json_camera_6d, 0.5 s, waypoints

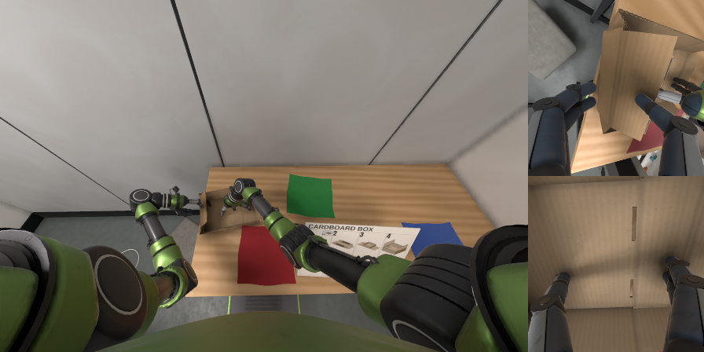R -152 187 951, 0 56 83, 96 -23 15, 126, tips 0 -75 145, 12 74 147, -12 74 146. L -338 163 863, 36 42 83, 89 -43 -17, 54, tips 0 36 145, 12 -35 146, -12 -36 147. Base. Camera 907, 0 -56 -83
{"right": {"position": [-0.152, 0.187, 0.951], "rotation": [-0.273, -0.796, 0.540, 0.962, -0.228, 0.149], "gripper": 0.126, "thumb": [0.000, -0.075, 0.145], "index": [0.012, 0.074, 0.147], "middle": [-0.012, 0.074, 0.146]}, "left": {"position": [-0.338, 0.163, 0.863], "rotation": [-0.282, -0.801, 0.528, 0.888, -0.426, -0.171], "gripper": 0.054, "thumb": [0.000, 0.036, 0.145], "index": [0.012, -0.035, 0.146], "middle": [-0.012, -0.036, 0.147]}, "base": [0.000, 0.000, 0.000]}

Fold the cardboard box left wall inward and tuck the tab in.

{"right": {"position": [-0.149, 0.198, 0.961], "rotation": [-0.265, -0.791, 0.552, 0.964, -0.226, 0.140], "gripper": 0.116, "thumb": [0.000, -0.069, 0.148], "index": [0.012, 0.068, 0.149], "middle": [-0.012, 0.068, 0.149]}, "left": {"position": [-0.325, 0.168, 0.880], "rotation": [-0.229, -0.802, 0.552, 0.893, -0.398, -0.209], "gripper": 0.057, "thumb": [0.000, 0.039, 0.146], "index": [0.012, -0.035, 0.146], "middle": [-0.012, -0.035, 0.147]}, "base": [0.000, 0.000, 0.000]}
